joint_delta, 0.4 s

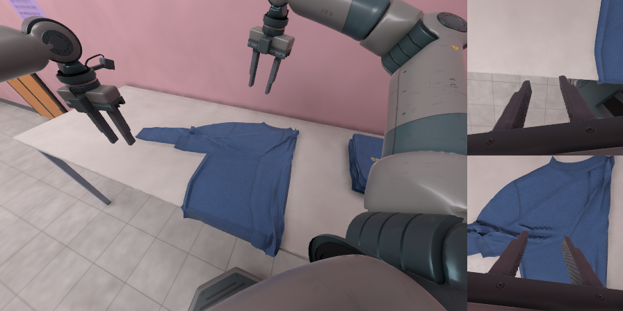R joints 119 53 -97 92 -76 97 -81, 633 -367 1103, 16 3 -99, -84 -51 -15, 60. L joints 106 30 -91 93 104 -95 31, 624 135 1021, 1 -1 -100, -54 -84 0, 50. Torso joints 617. Base. Head -24 46. Camera 129 -34 1343, 63 -28 -72, -41 -91 0

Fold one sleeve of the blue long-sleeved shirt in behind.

L455387497362450534412500 B500500500
